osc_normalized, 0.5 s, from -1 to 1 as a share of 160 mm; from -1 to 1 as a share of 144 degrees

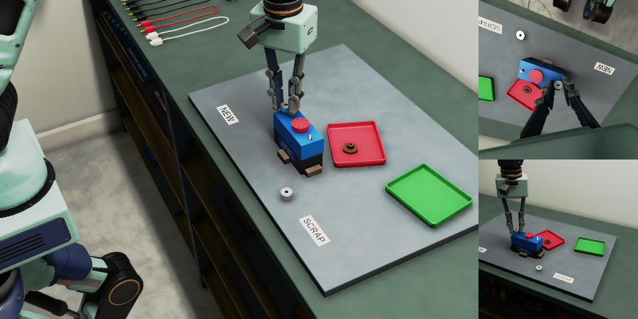R 520 -57 115, 0 0 -100, -52 86 0, 20. Base. Camera 78 -808 761, 31 68 -67, 88 -47 -7

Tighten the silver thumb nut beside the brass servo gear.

[-0.001, -0.001, -0.001, 0.003, 0.001, -0.426, 0.78, 0.000, 0.000, 0.000]
